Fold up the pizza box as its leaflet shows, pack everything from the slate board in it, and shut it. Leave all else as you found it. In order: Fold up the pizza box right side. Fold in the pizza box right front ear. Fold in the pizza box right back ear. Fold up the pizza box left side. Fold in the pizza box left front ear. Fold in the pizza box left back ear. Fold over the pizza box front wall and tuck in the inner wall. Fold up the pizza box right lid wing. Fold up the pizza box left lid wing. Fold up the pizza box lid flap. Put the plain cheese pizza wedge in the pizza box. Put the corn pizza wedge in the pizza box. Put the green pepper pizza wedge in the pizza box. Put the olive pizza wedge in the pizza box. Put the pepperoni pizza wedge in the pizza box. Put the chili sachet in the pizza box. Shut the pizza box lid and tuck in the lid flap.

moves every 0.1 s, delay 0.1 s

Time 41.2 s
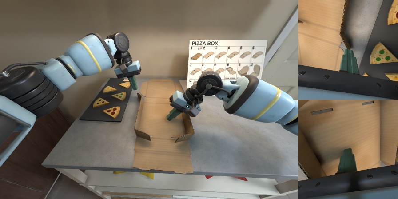C539 R525591329451587505413451507000e613554282 L485574365526597498404526508000e433536301 E503539

L500502502
hold
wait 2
L502513501
L504525501
L504532502
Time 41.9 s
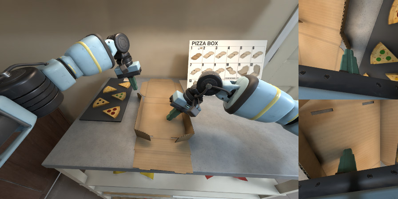C539 R525591329451587505413451507000e613554282 L485576365526597498404526508000e433537301 E503539

L505529503
L511527509
L518527517
L524528520500499502500
L530527508500499504500
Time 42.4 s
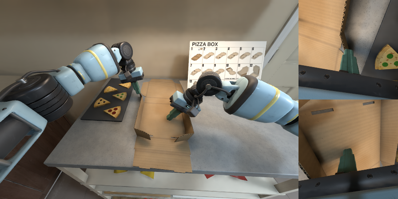C539 R525591330452587507413451507000e614555283 L489582369528596498404528509000e440541303 E503539

L531506492502499505500
L527502478502500508500e498496501
L520504471501500511500e491493501
L511503471500500513500
L505499475501500513500
